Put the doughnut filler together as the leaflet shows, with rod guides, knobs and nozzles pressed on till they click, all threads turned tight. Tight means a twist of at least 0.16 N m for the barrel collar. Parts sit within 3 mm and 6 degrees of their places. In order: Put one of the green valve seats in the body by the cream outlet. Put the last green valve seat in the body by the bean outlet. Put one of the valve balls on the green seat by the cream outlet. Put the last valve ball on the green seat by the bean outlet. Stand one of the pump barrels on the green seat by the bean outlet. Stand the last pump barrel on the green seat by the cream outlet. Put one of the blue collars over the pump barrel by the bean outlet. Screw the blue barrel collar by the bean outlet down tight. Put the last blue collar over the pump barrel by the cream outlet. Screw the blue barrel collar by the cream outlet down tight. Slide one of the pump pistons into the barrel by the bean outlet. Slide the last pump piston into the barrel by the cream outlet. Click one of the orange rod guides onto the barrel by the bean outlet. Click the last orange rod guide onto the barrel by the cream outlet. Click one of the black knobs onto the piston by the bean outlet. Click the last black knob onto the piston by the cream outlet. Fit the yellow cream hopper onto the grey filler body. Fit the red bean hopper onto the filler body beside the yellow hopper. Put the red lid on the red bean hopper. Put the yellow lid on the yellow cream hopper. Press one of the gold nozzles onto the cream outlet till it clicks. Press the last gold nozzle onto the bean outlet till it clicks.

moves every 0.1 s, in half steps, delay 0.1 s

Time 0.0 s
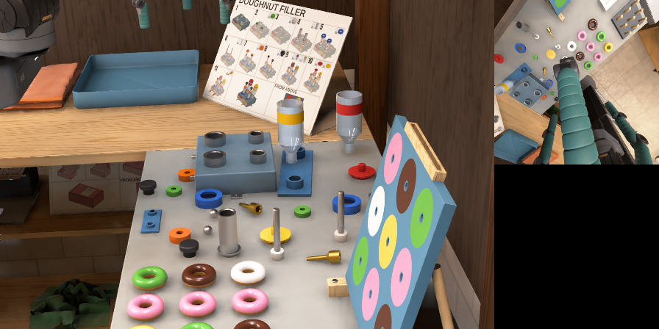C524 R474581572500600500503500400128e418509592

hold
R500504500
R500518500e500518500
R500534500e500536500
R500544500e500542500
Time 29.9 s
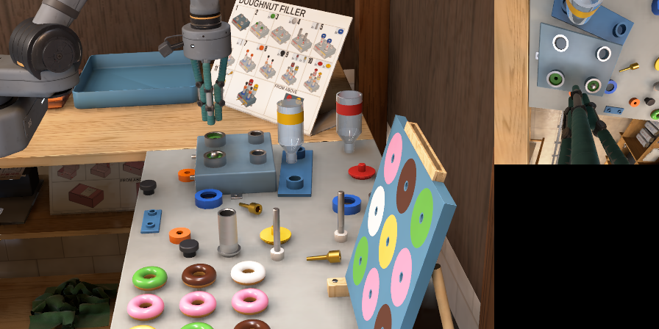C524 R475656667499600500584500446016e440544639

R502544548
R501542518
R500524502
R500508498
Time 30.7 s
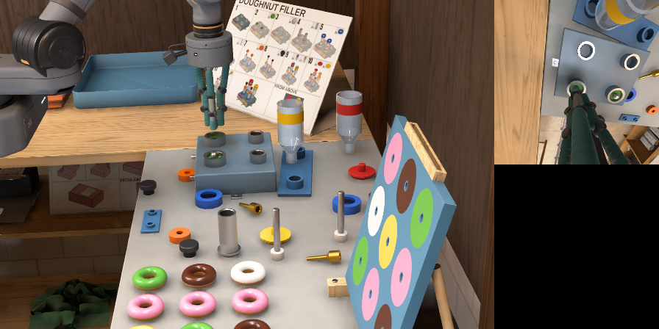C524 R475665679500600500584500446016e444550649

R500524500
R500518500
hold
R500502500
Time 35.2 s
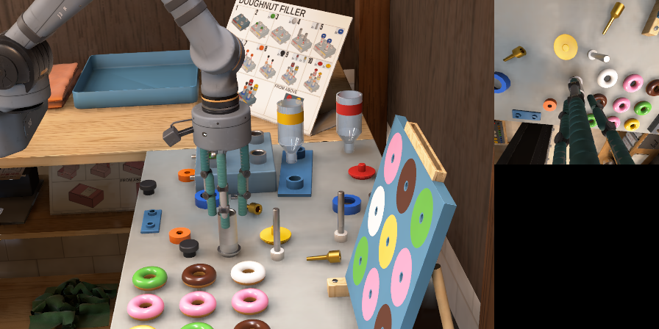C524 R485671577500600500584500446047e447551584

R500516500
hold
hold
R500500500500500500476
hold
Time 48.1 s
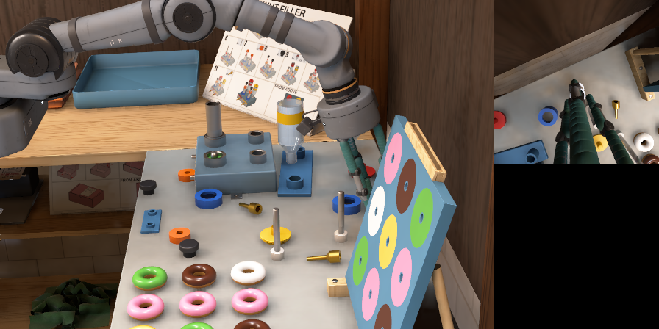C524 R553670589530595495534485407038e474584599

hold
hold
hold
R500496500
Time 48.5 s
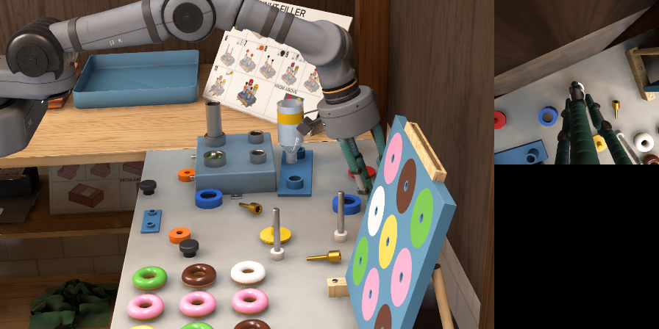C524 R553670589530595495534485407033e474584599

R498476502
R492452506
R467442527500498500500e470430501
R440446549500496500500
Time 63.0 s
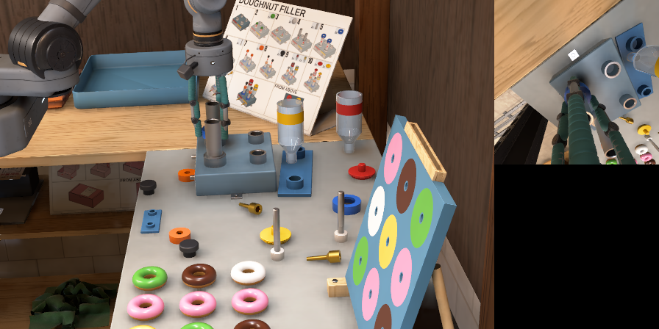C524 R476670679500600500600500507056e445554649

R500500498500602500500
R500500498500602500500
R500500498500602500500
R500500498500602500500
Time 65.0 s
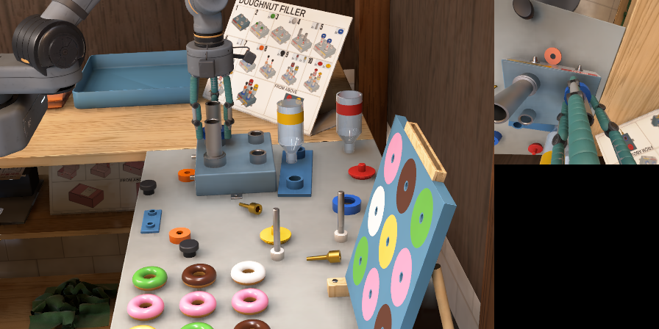C524 R475670679500600500422500562056e446553651

hold
hold
R502500498500500498514
hold
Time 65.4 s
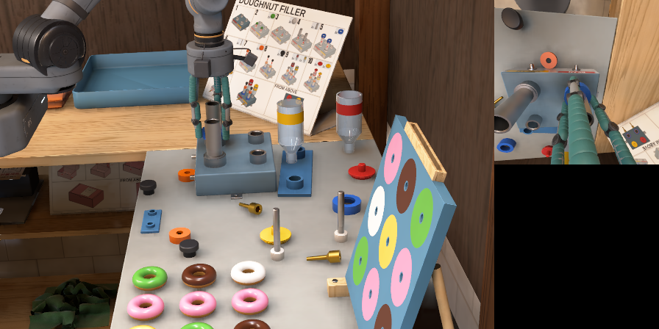C524 R475670679499600500427499569056e446553652

hold
hold
R498500502
hold
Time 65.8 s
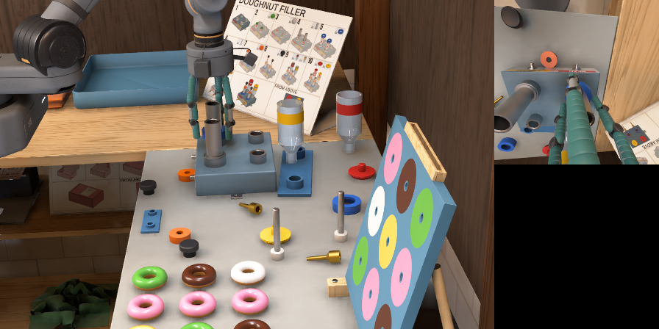C524 R476670678500600500427500569070e446552651

R500500500500476500500
R500500500500432502500
R500500500500402502500
R500500500500394500500
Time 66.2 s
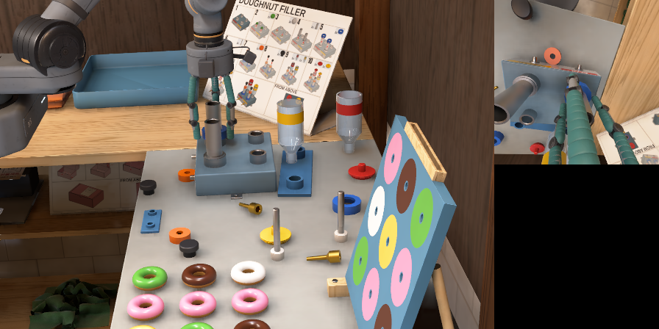C524 R476670678500600500413500549070e446553651

R500500500500392500500
R500500500500394500500
R500500500502394500500
R500500500502392500500
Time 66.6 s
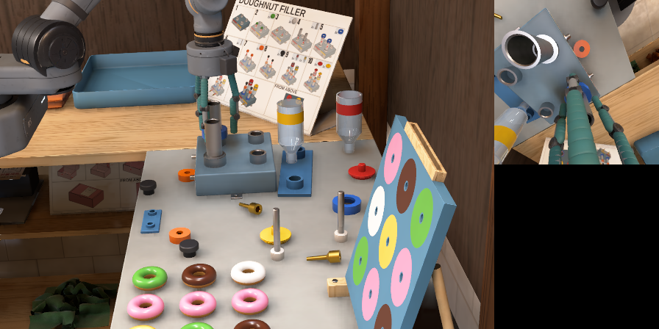C524 R476670678500600499405500470070e446553651

R500500500500394500500
R500500500500394500500
R500500500500392502500
R500500500500392502500
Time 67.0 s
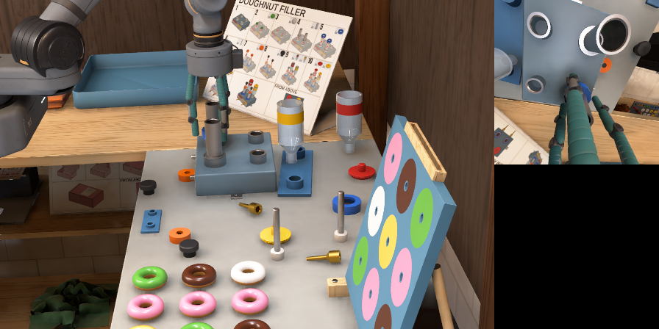C524 R476670679500600500457500410070e446553650

R500500500500394500500
R500500500500394500500
R500500500500392500500
R500500500500392502500
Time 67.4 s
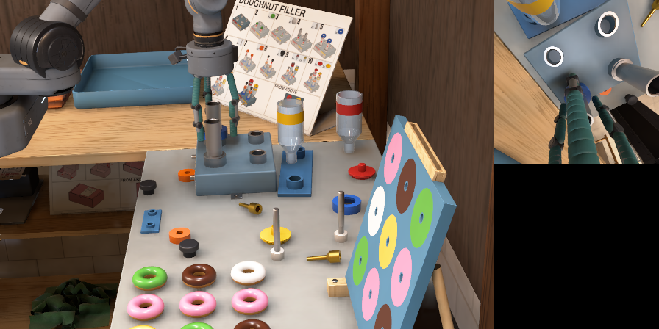C524 R476670679500600500537500407070e446554650

R500500498500392502500
R500500500500394500500
R500500500502394500500
R500500500500392500500
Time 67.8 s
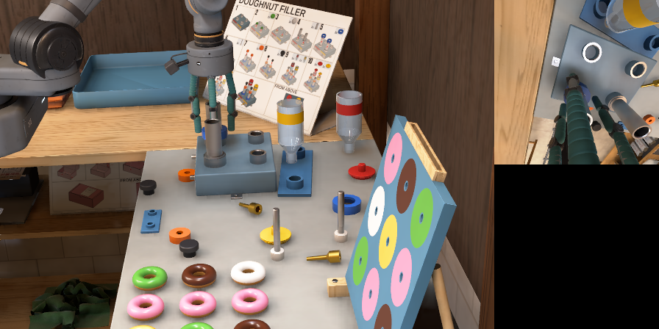C524 R476670678500600500593500464070e446554650

R500500500500392500500
R500500502500394502500
R500500500500394502500
R500500500500392500500
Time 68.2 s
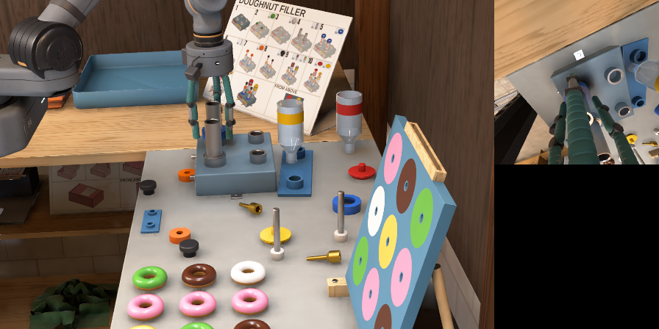C524 R476670679500600500590500544070e446554649

R500500500500392500500
R500500498500392500500e498506494
R500500500500392500500
R500500500502394500500
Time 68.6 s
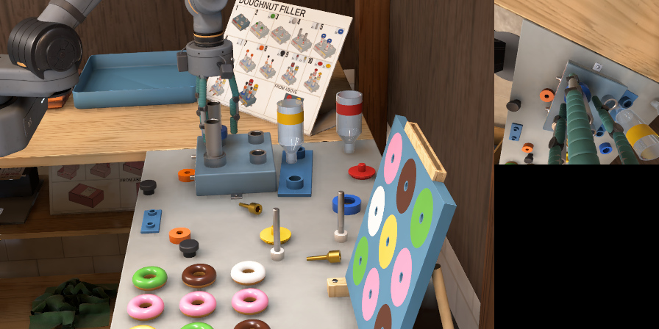C524 R476670678500600500528500596070e445555649

R500500500500418500500
R500500500500462500500
hold
R500500500500500500500
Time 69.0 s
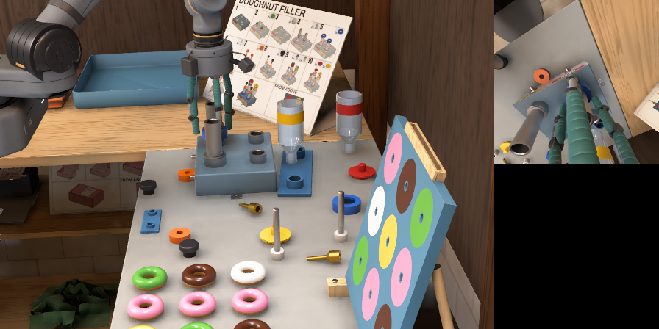C524 R475670679500600500471500596070e445555648

hold
R500500500500500500481
hold
hold
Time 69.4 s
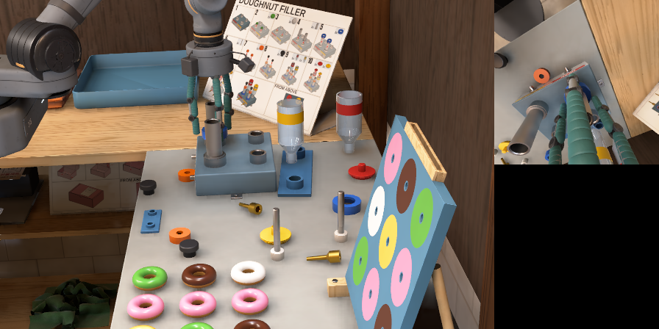C524 R475670679500600500471500596067e445555648

hold
hold
hold
hold
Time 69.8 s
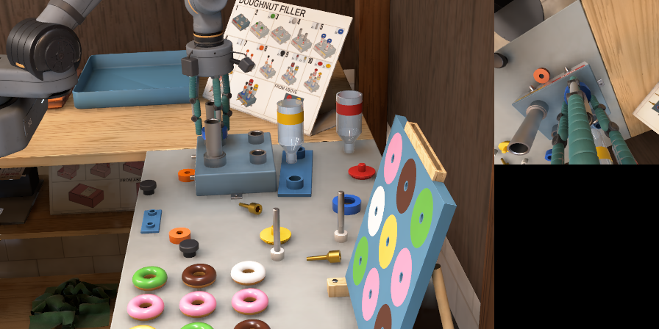C524 R476670679500600500471500596056e445555648

hold
R500500500500526500500
R500500498500570500500
R500502500500598500500
R500502500500604500500
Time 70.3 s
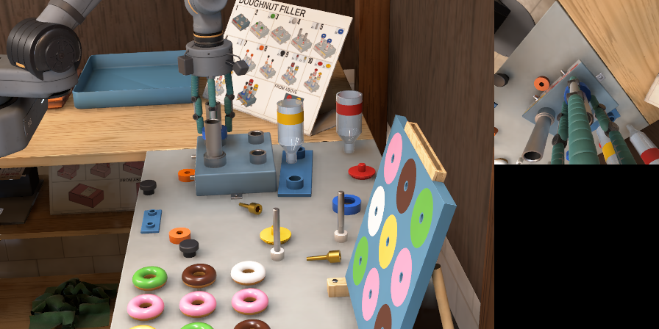C524 R476670679500600500505500600056e445555648

R500502500500608500500
R500502500498608500500
R500502500498606500500
R500502500500606500500
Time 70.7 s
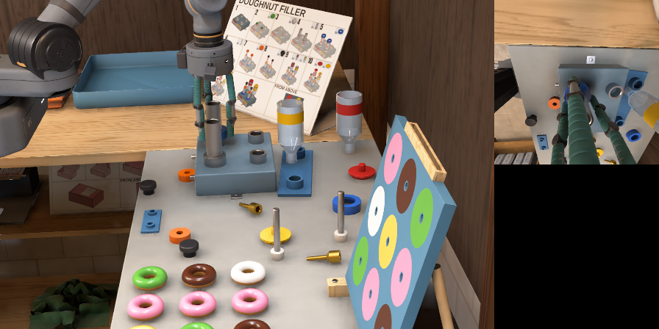C524 R475670679500600500577500564056e446555649

R500502500500608500500
R500502500498608500500e498504498
R500502500498608500500
R502502498500606500500
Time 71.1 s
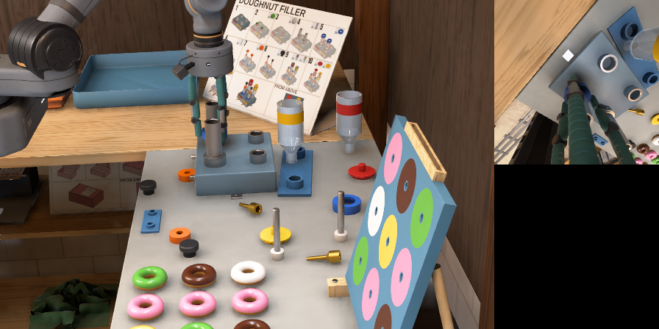C524 R475670679500600500599500487056e445555649

R502502500500606500500
R502502500498608500500
R502502498500608500500
R502502498500608500500
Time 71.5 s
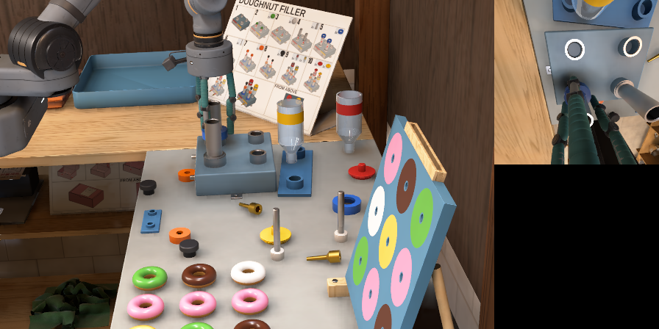C524 R475670679500600500559500419056e446554649

R502502498498608500500
R502502498500608500500
R502502498500608500500
R500502498500606500500
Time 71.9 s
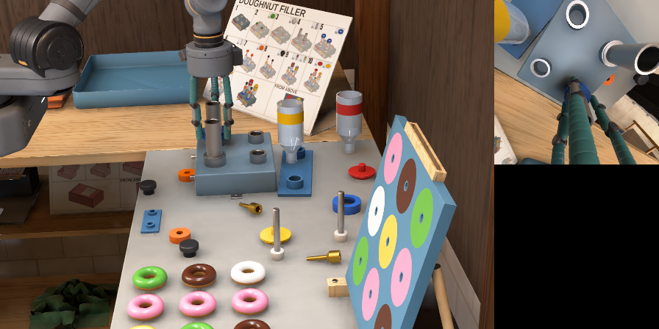C524 R475670679500600500480500402056e446554650

R500502498500606500500
R500502498498608500500
R500502498498608500500
R500502498500608500500
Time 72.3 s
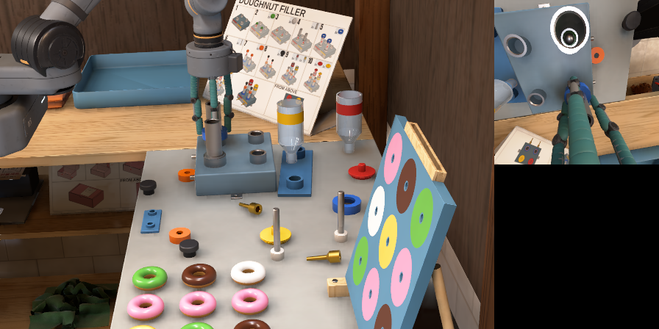C524 R475671679500600500415500448056e446553651

R500502498500608500500
R500502498498608500500
R500502498498608500500
R500502498500608500500e500502498
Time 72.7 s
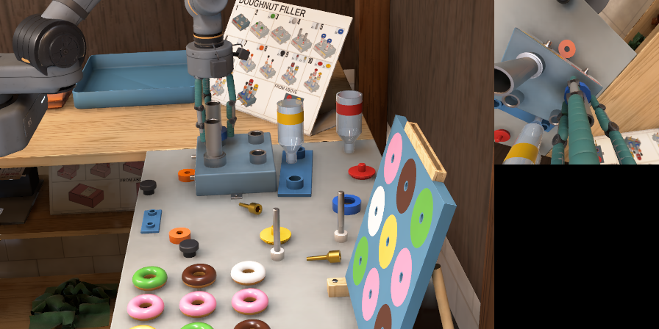C524 R476671679500600500404500527056e446553652

R500500498500582500500
R500500498498538500500
hold
hold
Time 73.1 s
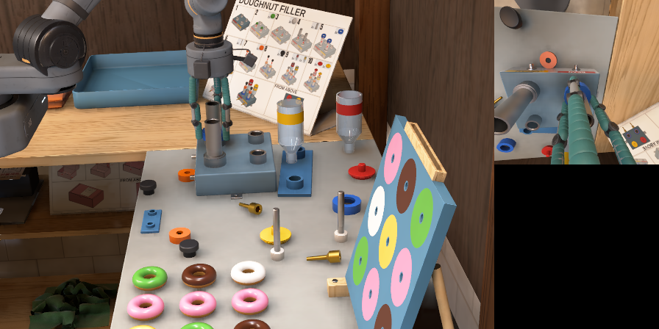C524 R476671679500600500428500569056e446553652

hold
R500500498500500500514
hold
hold
hold
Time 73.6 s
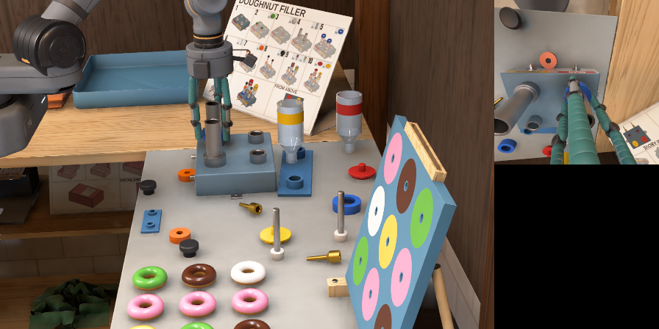C524 R476671678500600500428500569062e446553651

hold
hold
R500500500500474500500
R500500500500430500500
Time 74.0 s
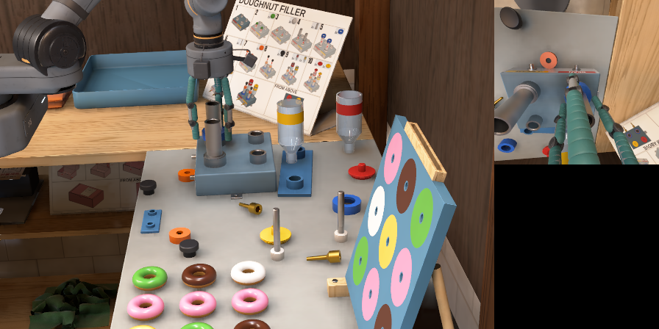C524 R476671678500600500428500569070e446553652

R500500500500402500500
R500500500500394500500
R500500502500392500500
R500500502500392502500
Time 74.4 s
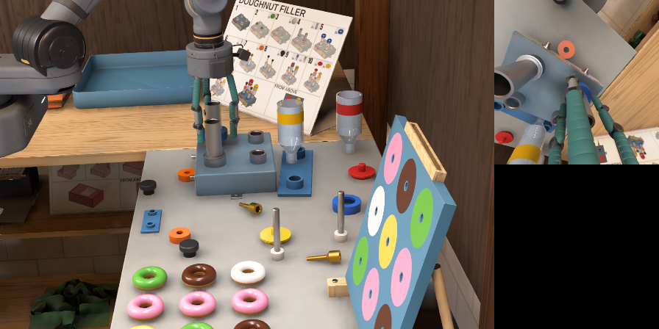C524 R475671678500600500401500511070e446553651

R500500500500392502500
R500500498500394500500
R500500500502394500500
R500500500502392500500
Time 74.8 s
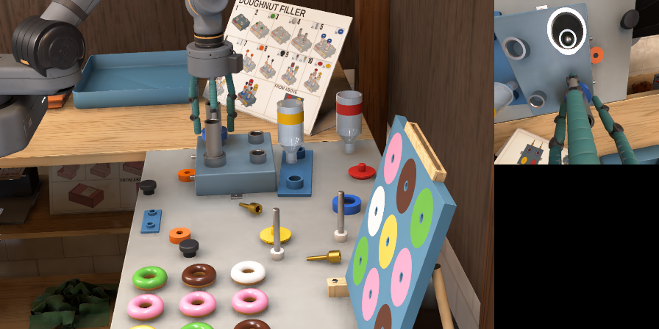C524 R476671678500600500425500434070e446553651

R500500500500392500500
R500500500500394500500
R500500500500394502500
R500500500500392502500
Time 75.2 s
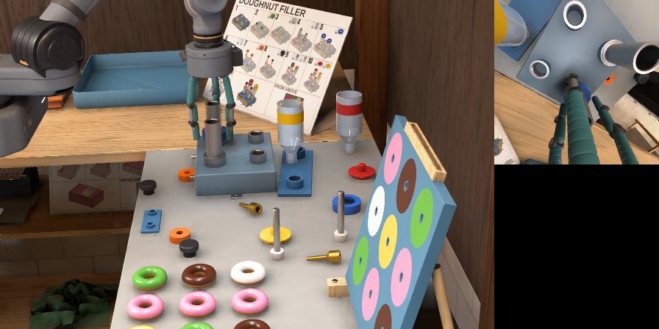C524 R475671678500600500498500400070e446554650

R500502500500392500500
R500502500500392500500
R500500500500392500500
R500498500500392500500
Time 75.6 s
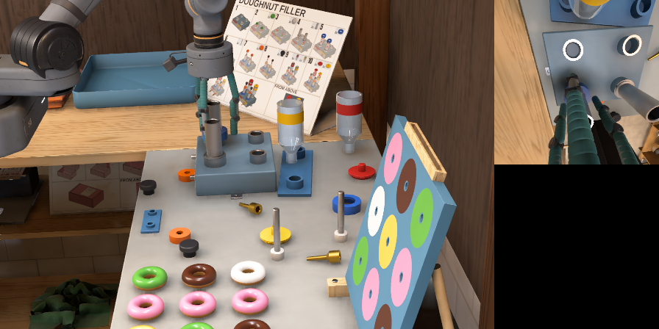C524 R475671678500600500572500431070e446554650

R500500500500392502500
R500500500500394502500
R502500500500394500500
R500500500500392500500
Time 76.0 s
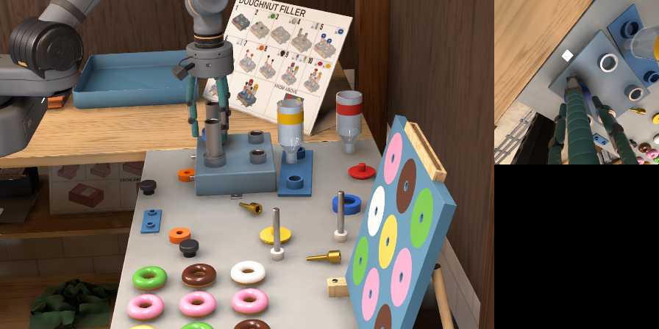C524 R476671678500600500600500506070e446555650

R500500500500394500500e496506492
R500500500500392500500
R500500498500392502500
R500500500500392502500
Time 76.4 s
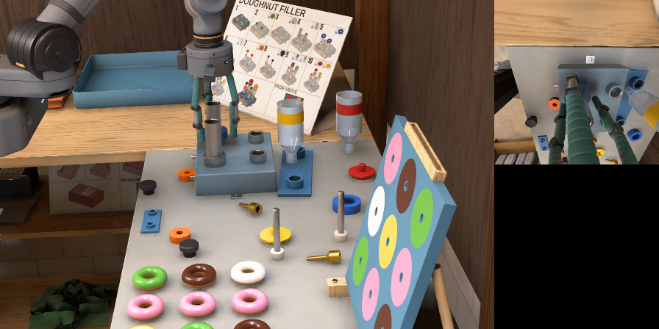C524 R476671678500600500563500578070e445555649

R500500502502394500500
R500500500502392500500
R500500498500418500500
R500500500500462500500
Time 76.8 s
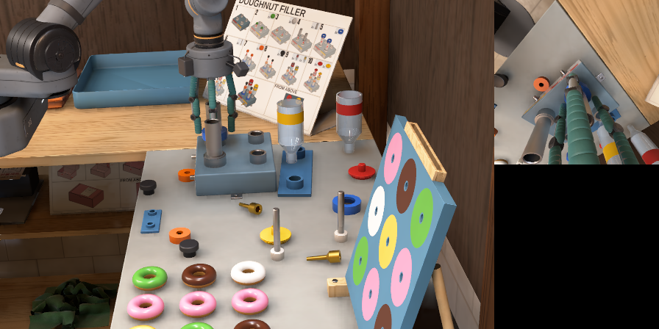C524 R476671678500600500485500599070e446556648

R500500502500490500500
hold
hold
R500500500500502500481
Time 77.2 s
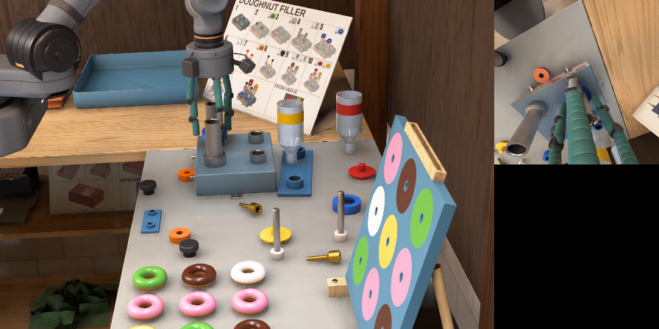C524 R476671678500600500469500595070e445556648

hold
R500500500500500500500
hold
hold
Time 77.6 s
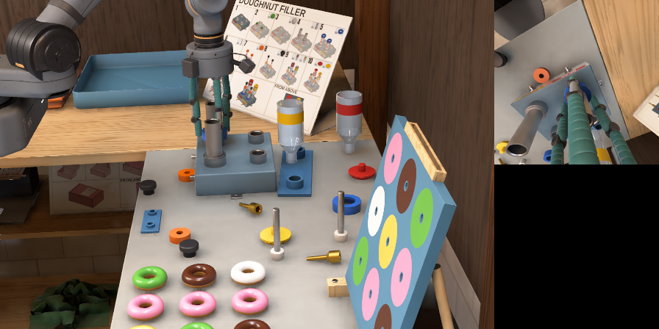C524 R475671678500600500469500595057e446556648

hold
hold
R502500500500500500494
R502500500500524500500
R502502500500568500500
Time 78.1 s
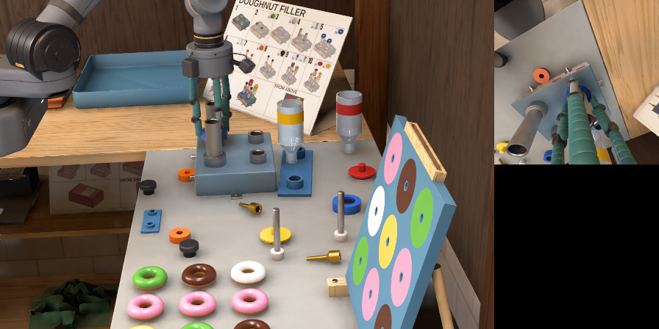C524 R475671679500600500469500595056e446556648

R502502500500598500500
R502502500498608500500
R502502500498608500500
R502502498500608498500
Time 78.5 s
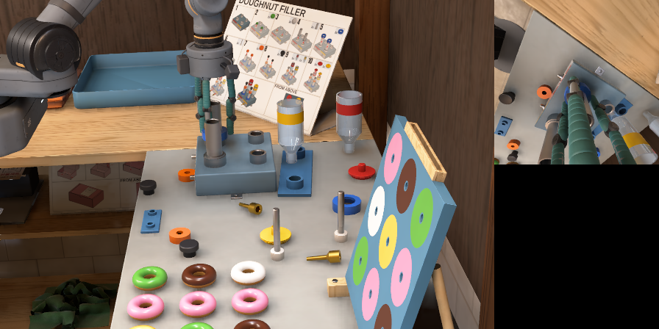C524 R475671679500600500533500594056e446555649

R502502498500608498500
R502502498498608500500
R502502498498610500500
R502502498498608500500
